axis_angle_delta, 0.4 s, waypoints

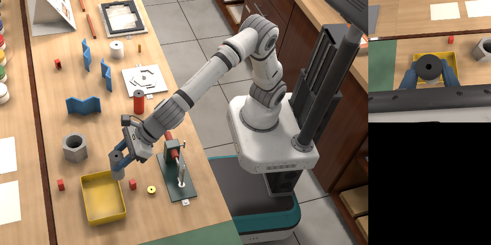R 648 351 223, 68 12 -72, 17 -98 0, 39. Camera 631 1062 1256, -15 -62 -77, -99 15 7

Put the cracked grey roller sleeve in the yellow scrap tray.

position: 5.1 0.3 -7.0; rotation: -0.10 -0.88 -0.47 0.5; gripper: 0.0
